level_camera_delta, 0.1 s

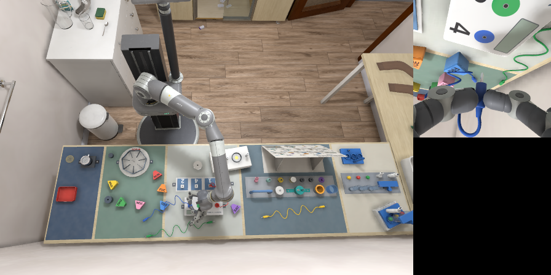R -56 1372 52, -66 72 -22, 35 5 -93, 5, tips 0 -16 158, 30 94 176, 0 12 161, -30 94 176. Base. Camera 2279, 3 94 33, 100 -3 0

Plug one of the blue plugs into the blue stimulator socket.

R502520501499498501495t500509495i500499500m500485491r500500500 B500500500
